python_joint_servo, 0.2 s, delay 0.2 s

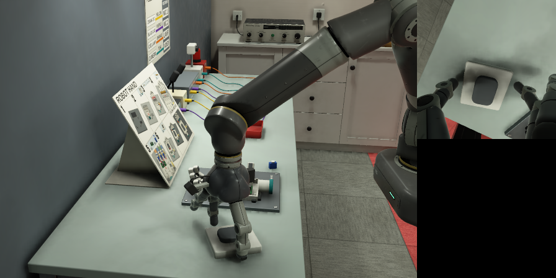R joints -54 38 -46 107 19 60 39, 558 163 30, -1 1 -100, 43 -90 -1, 122, tips 0 -74 176, 30 125 157, 0 71 178, -30 124 158. Torso joints 656. Camera 578 1099 643, 2 -93 -38, -100 -3 0
arm.servo_j([-0.938, 0.657, -0.805, 1.864, 0.333, 1.042, 0.674])
arm.gripper.move(0.122)
arm.move_thumb(0.000, -0.074, 0.176)
arm.move_index(0.030, 0.125, 0.157)
arm.move_middle(0.000, 0.071, 0.178)
arm.move_ring(-0.030, 0.124, 0.158)
torso.move(0.656)

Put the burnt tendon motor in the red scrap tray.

arm.servo_j([-0.966, 0.575, -0.856, 1.845, 0.221, 1.138, 0.687])
arm.gripper.move(0.090)
arm.move_thumb(0.000, -0.061, 0.176)
arm.move_middle(0.000, 0.050, 0.178)
arm.move_ring(-0.030, 0.124, 0.157)
